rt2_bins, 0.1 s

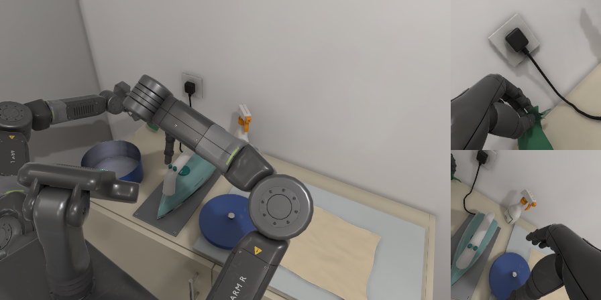R 430 82 297, 0 0 -100, 100 0 0, 96, tips 15 -12 123, 21 106 124, 4 106 125, -13 107 122, -28 104 102. L 696 430 86, 46 -8 -89, -87 16 -46, 0, tips 16 -40 123, 21 -54 125, 4 -54 125, -13 -49 122, -28 -51 109. Camera -12 -327 836, 62 41 -68, 58 -81 4

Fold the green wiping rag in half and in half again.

0 128 128 128 128 128 128 0 128 128 128 128 128 128 128 128 128 128 128 128 128 128 128 121 123 123 129 134 128 255 128 128 128 128 128 128 128 128 128 128 128 128 128 128 128
